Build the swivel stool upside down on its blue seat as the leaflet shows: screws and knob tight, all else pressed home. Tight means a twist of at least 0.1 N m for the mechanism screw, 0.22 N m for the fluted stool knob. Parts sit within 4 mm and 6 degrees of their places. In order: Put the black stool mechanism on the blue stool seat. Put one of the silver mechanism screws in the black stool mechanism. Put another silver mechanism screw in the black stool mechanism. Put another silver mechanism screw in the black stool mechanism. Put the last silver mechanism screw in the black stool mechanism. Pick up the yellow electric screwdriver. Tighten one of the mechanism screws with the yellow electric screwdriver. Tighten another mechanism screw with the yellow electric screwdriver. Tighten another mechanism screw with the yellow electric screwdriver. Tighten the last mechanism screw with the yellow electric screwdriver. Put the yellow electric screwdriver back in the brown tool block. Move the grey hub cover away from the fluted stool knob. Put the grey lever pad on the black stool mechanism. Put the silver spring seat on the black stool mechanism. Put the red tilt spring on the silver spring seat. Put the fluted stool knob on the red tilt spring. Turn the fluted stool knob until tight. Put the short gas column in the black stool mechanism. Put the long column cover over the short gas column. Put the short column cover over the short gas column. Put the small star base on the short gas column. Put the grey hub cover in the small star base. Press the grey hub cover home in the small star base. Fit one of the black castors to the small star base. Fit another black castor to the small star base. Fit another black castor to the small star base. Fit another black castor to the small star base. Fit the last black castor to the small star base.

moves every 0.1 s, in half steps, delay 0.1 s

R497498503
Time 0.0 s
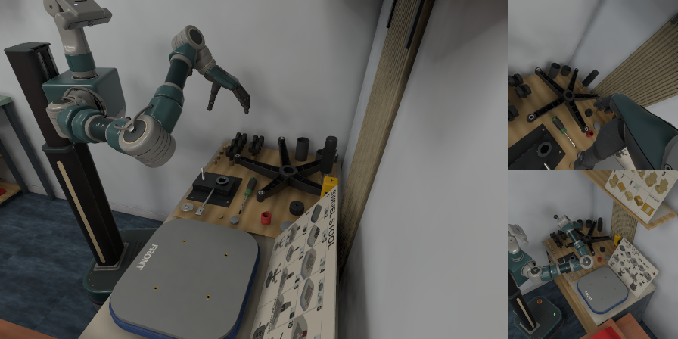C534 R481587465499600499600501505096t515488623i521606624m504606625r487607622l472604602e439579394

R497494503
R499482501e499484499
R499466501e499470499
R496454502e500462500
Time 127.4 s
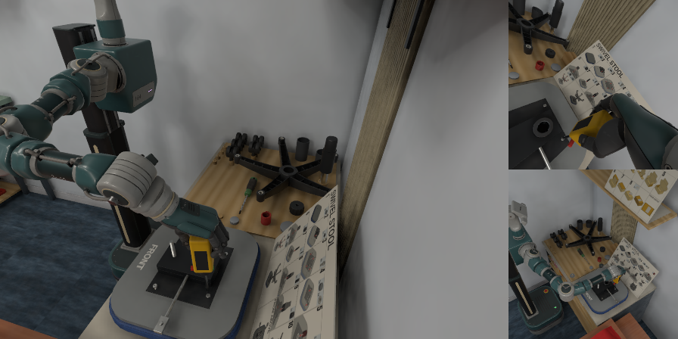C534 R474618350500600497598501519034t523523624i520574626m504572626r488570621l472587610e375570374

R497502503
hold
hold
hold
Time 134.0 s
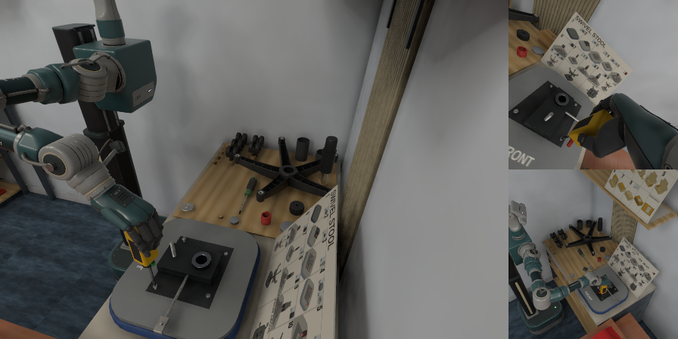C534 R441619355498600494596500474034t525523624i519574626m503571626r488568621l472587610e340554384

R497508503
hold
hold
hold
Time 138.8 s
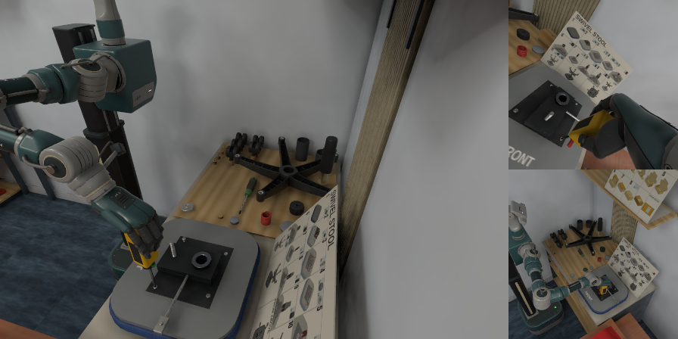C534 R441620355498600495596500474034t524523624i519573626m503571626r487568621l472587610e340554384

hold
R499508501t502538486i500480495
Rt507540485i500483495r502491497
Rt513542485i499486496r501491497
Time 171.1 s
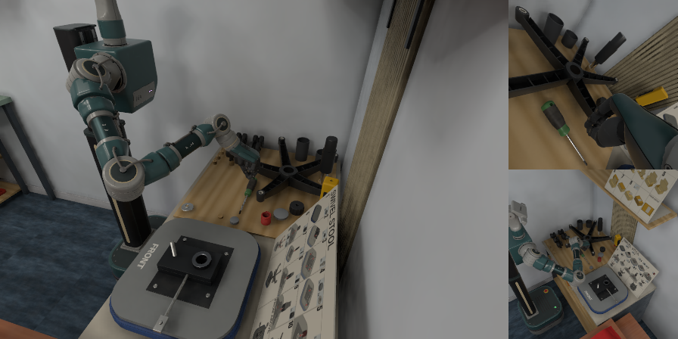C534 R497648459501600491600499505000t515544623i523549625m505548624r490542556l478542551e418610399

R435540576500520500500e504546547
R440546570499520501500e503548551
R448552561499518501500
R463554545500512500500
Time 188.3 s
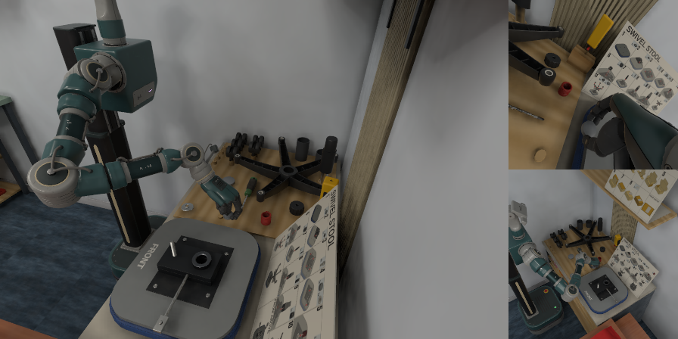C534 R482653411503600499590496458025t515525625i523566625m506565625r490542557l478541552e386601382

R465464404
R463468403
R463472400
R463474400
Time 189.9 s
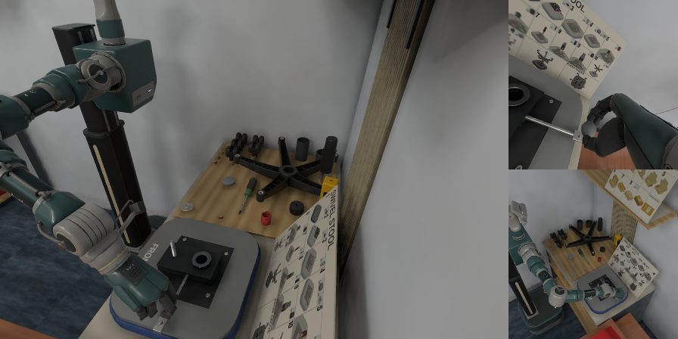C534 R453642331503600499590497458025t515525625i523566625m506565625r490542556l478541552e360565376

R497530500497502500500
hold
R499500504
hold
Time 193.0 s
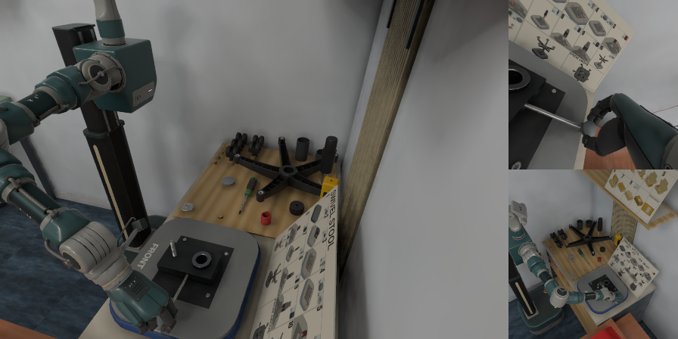C534 R451653329503600498590497457025t516525625i524566626m507566626r490543555l478542551e362570376

R499508504
hold
R497506506501498501500
hold
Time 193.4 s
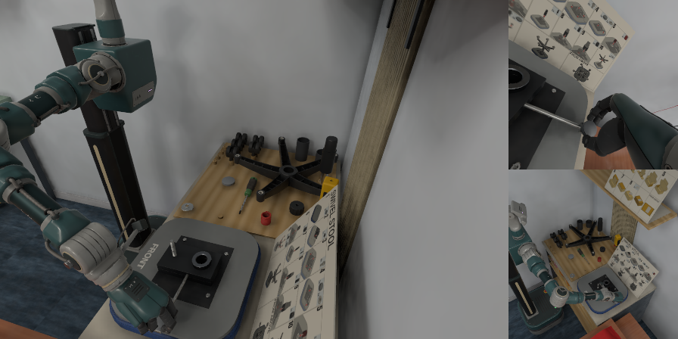C534 R451653329503600498590496457025t516525625i524566626m507566626r490543555l478542551e362570376

hold
R500498503500500500500
hold
hold
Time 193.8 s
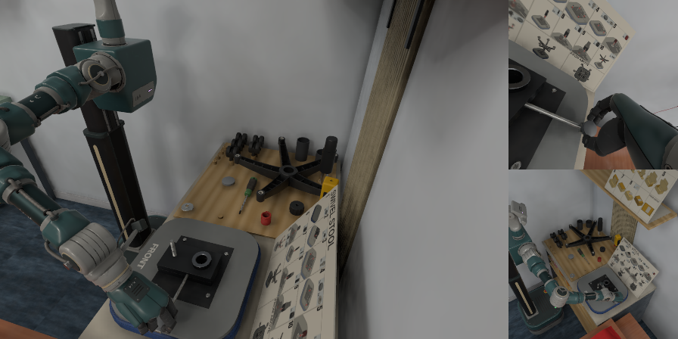C534 R451653329503600498590497457025t516526625i524566626m507566626r490543555l478542551e362570376

hold
R500498503
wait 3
Rt500510497i500496499
Rt500505499i500498499m500498499
Rt500500501i499500500m500501500
Rt500499500i500501500
R499498504t500499500i500502500m500502500
Rt500498499i500503500m500503500
Rt500497500i500504500m500504500
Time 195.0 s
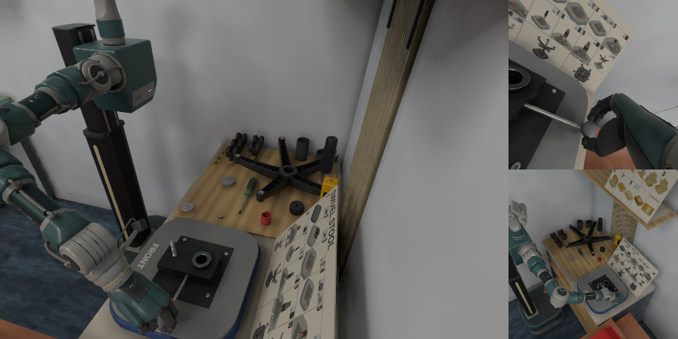C534 R451653329503600499590497457029t516523625i524568625m507568626r490543555l478542551e362570376

Rt500493500i500508500m500509500r500499502l500499501
Rt500489500i500512500m500513500r500498506l501498505
Rt500489500i500513500m500513500r500499505l501498504
Rr500499507l501498505
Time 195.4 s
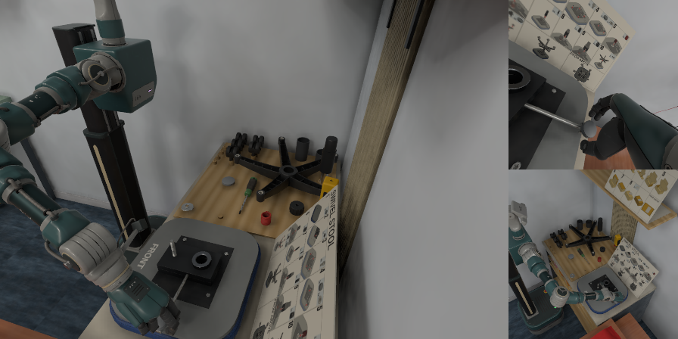C534 R451653329503600499590497457045t515516625i524576626m507577626r490541558l478541552e362570376

Ri500504500l500499504
Rr500499504l500499504
Rr500500502
hold
R499486504
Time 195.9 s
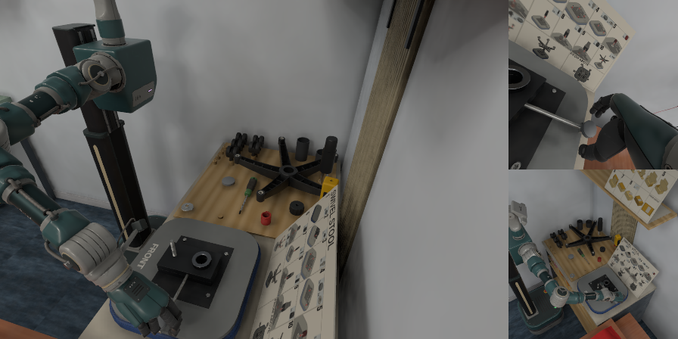C534 R451653329503600499590497457060t515509625i524584626m507585626r490540565l478539559e362570376

R499466504
R498446517500498500500
R495438539500494500500
R492452566499488501500
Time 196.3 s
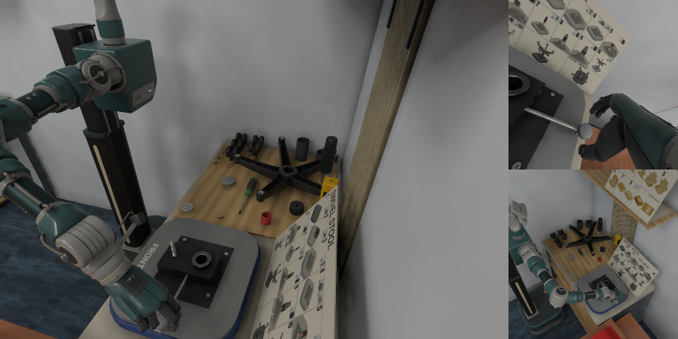C534 R451649330503600499590497457061t515509625i524584626m507585626r490540566l478539559e361566376

R492482590500484503500
R492504605501482501500
R491508610501482501500
R491506610501480501500
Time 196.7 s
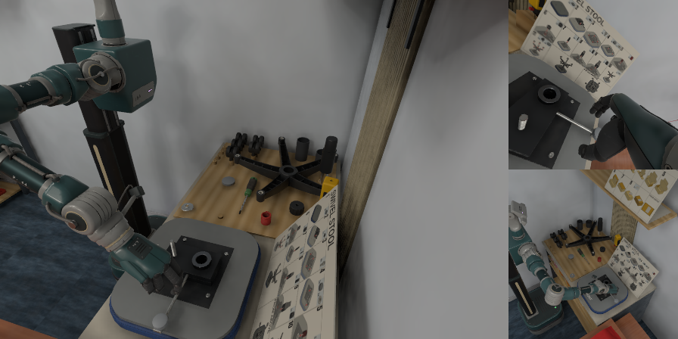C534 R450642347502600499595497468061t515509625i524584626m507585626r490540566l478539559e356555378

R491506610501480501500
R491508610501480501500
R489508611500480500500
R491506612500480500500
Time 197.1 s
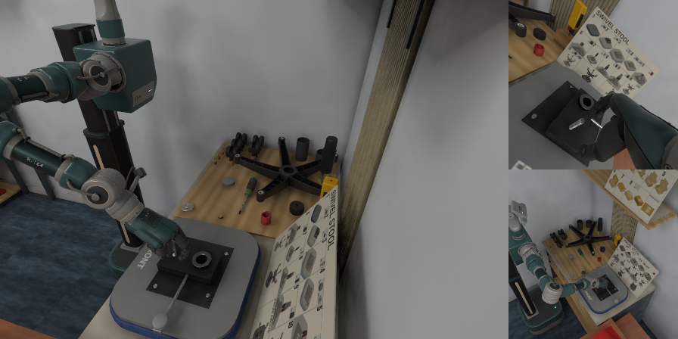C534 R448643370501600499598499482061t515509625i524584626m507585626r490540566l478539559e354550379

R489506611501482501500
R491508610501482501500
R491508610501480501500
R489508608500480503500
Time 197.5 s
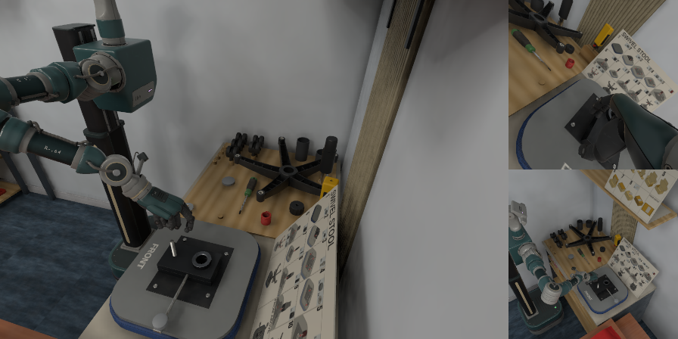C534 R446644390501600500600499494061t515509625i524584626m507585626r490540566l478539559e353551379

R489508608500480503500
R491508610501480501500
R491508610501480501500
R490512607500480500500
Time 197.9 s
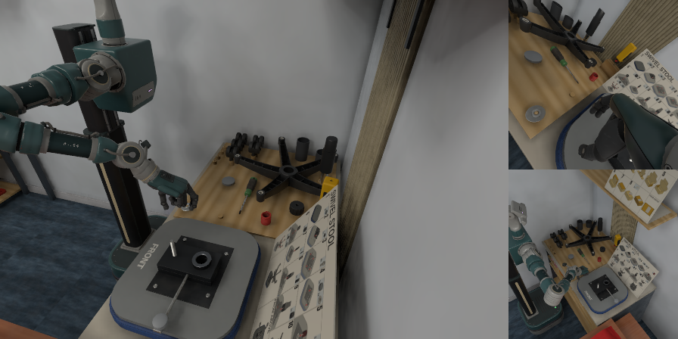C534 R444646416500600500599500510061t515509625i524584626m507585626r490540566l478539559e356559377

R490518604500480500500
R492532587501484501500
R494550564501490501500
R495558536500494500500
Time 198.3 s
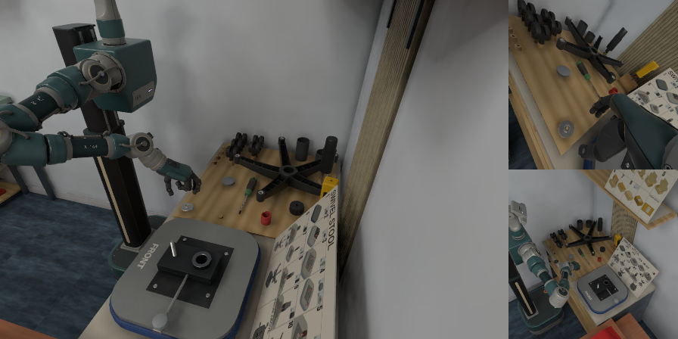C534 R443650437500600500597500524061t515509625i524584626m507585626r490540566l478539559e363574376

R495554514
R497536503
R499514501
hold
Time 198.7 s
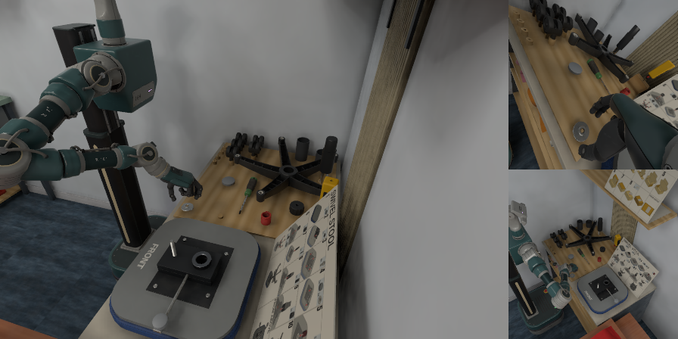C534 R442661441500600500596500526061t515509625i524584626m507585626r490540566l478539559e366583377

hold
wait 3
R500500500
hold
hold
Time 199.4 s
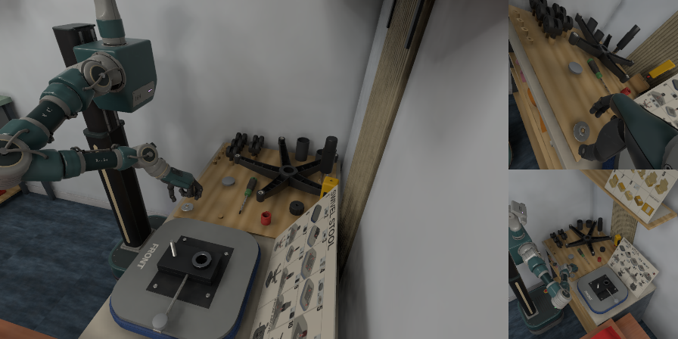C534 R442661441500600501596500526061t515509625i524584626m507585626r490540566l478539559e366583377

R500502503
R503512503499500501500
R504526501
R503534500
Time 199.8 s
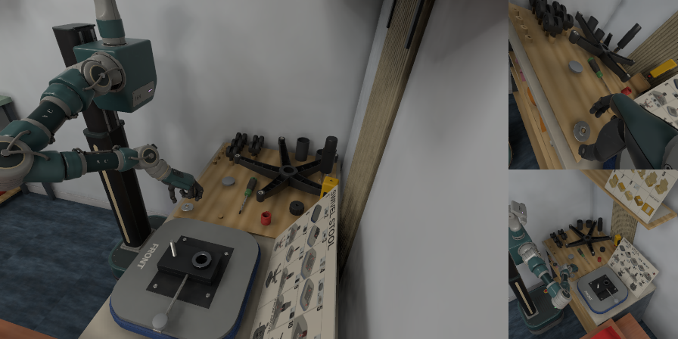C534 R443663441499600500597501526061t515509625i524584626m507585626r490540566l478539559e366584377

R501538501499500499500
R500532503
R497524503e506508503
R499512501
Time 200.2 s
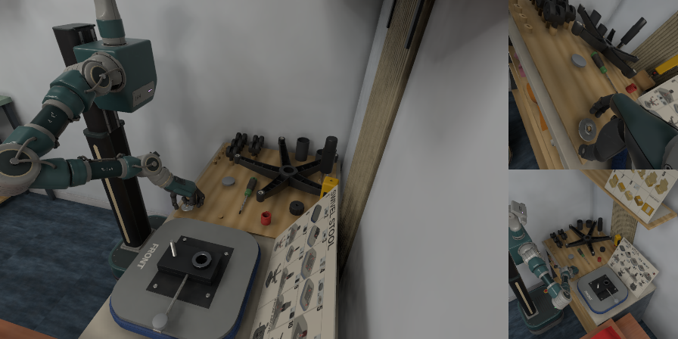C534 R443670441499600500597501526061t515509625i524584626m507585626r490540566l478539559e367589379

hold
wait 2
Rt500503500i500496500m500494500
hold
Ri500495500m500494500
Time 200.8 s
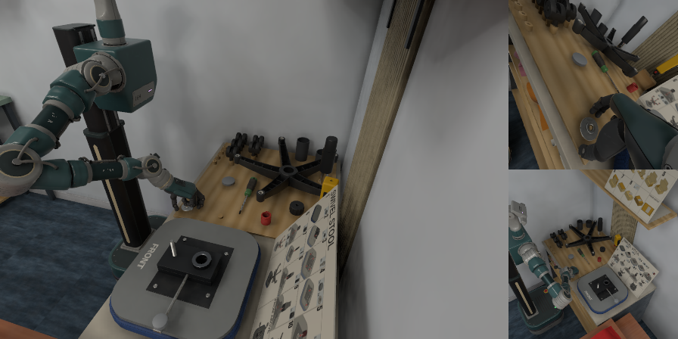C534 R443671441499600500597501526059t515509625i524584626m507584626r490540566l478539559e368590379

Rt499503500i500495500m500494500
Ri500495500m500494500
Rt500503500i500495500m500494500
Rt500504500i500495500m500494500
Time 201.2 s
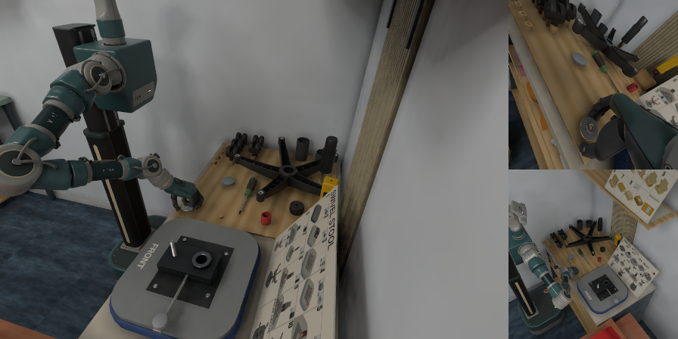C534 R443671441499600500597501526048t515513625i524577626m507575626r490540566l478539559e368590379

Rt500504500i500494500m500494500
Rt500505500i500494500m500494500
Rt500506499i500499499m500499499
R497500503t500505499i500498499m500497498
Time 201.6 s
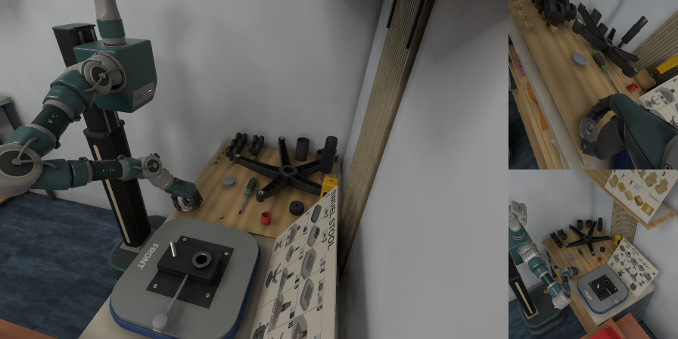C534 R443671441499600500597501526039t515517625i524572626m507569626r490540566l478539559e368590379

Rt501510498i499495499m500494498r500500499l501501499
Rt501514497i499492498m499491497r500500497l501501497
Rt501515497i499491498
Rr500500497l501500497
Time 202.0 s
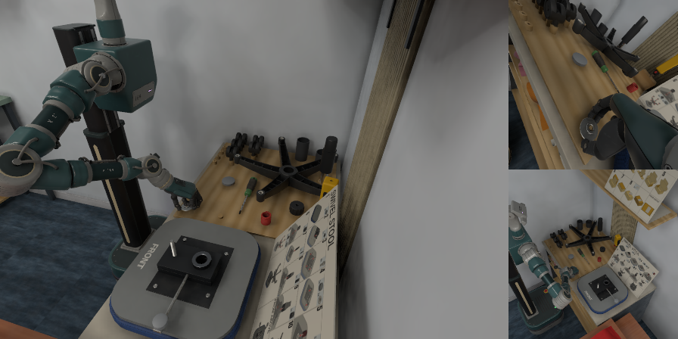C534 R443671441499600500597501526037t515518624i524572625m507569626r490540565l479539559e368590379

Rr500500497l500500498
Ri499493499l500500498
Rr500500497l500500498
R499492501
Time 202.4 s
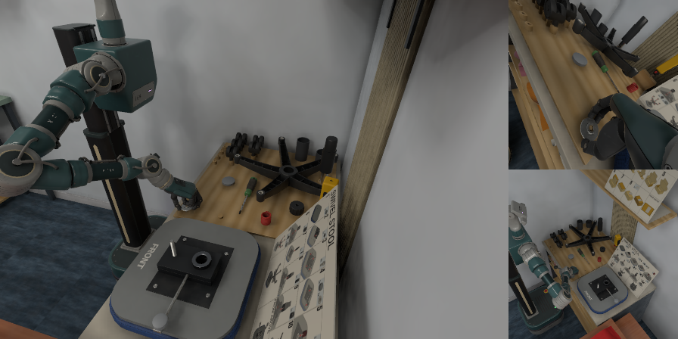C534 R443671441499600500597501526036t515519624i524571625m506569625r490540561l479540555e368590379

R499480501r500501497l500501498
R499468501
R499464501
R501460499t500514498r499501499l500501499
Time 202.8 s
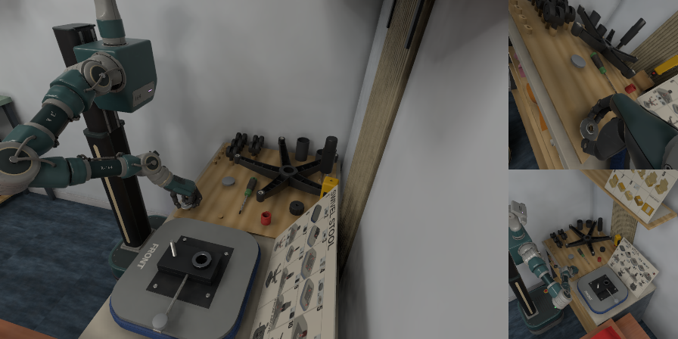C534 R443668441499600500597501526036t515519624i524571625m506569625r490541558l479540552e367587378

R501454493
R503448479
R503444457r500501499l500501499
R505446435
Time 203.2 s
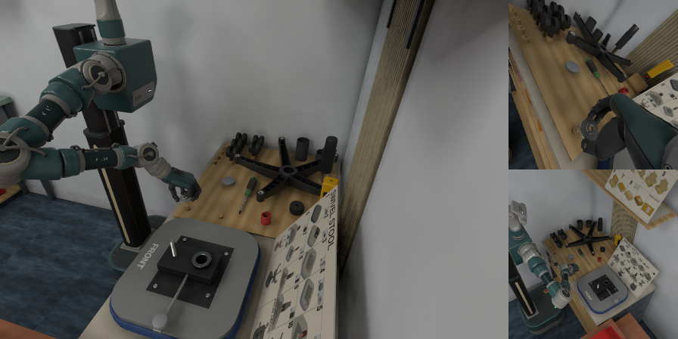C534 R443658438499600500597501526036t515518624i524570625m506569625r490542557l478541552e366580377

R507448417
R509452406
R510452402
R511452400
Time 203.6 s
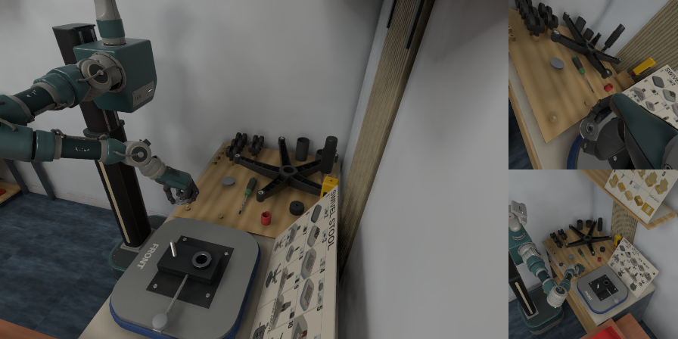C534 R445648421499600500596501526036t515518624i524570625m506569625r490542556l478542551e358563377

R510452402
R509452403e481464512
R509452403
R510452405
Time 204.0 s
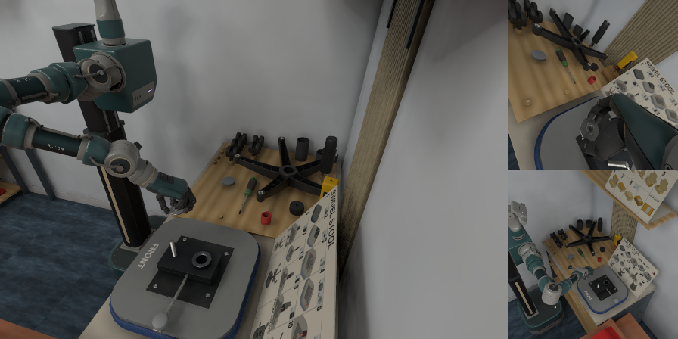C534 R447638399499600499597501526036t515518624i524570625m506569625r490542556l478542551e353551379

R510454407
R508470419
R506500436
R503524460
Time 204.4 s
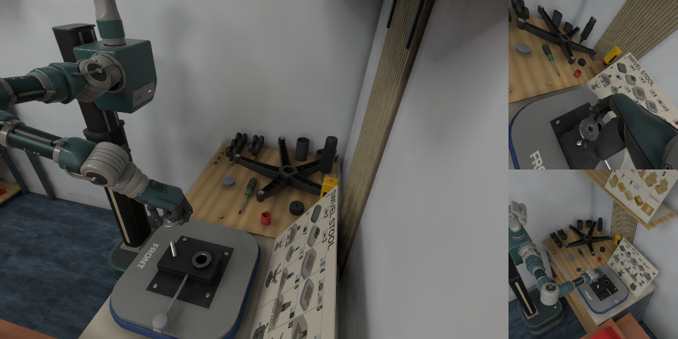C534 R449629381499600500597501526036t515518624i524570625m506569625r490542556l478542551e351551380

R501536484
R499530499
R497514503
hold
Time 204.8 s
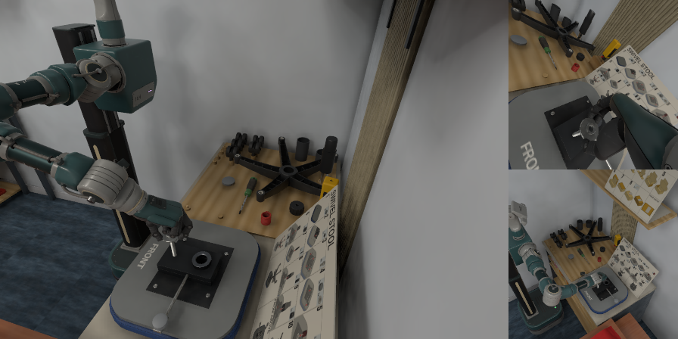C534 R450635373499600500597501526036t515518624i524570625m506569625r490542556l478542551e353555379

R499500504
hold
Rt499515497m501492498
hold
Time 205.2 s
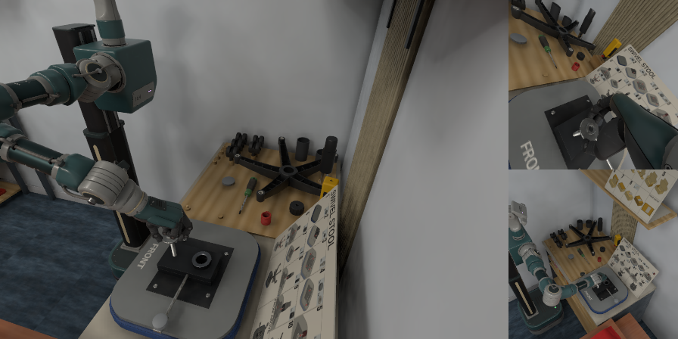C534 R450636373499600499597501526036t515518624i524570625m506569625r490542556l478542551e353555379

hold
hold
hold
R500500503
R499504504499500501500t502514497
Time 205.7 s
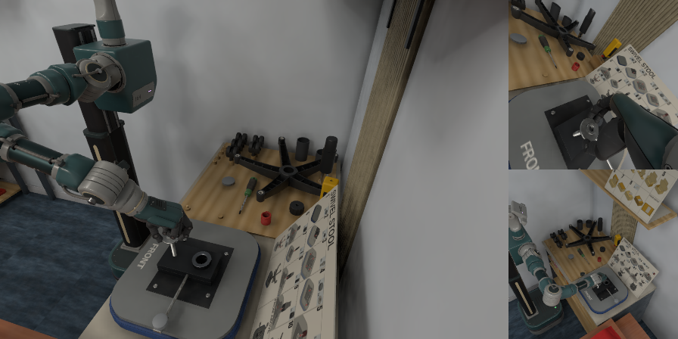C534 R450636373499600499597501526036t513519624i524570625m507569626r490542556l478542551e353555379

R499508504
R499510504
R497508503
R497506503
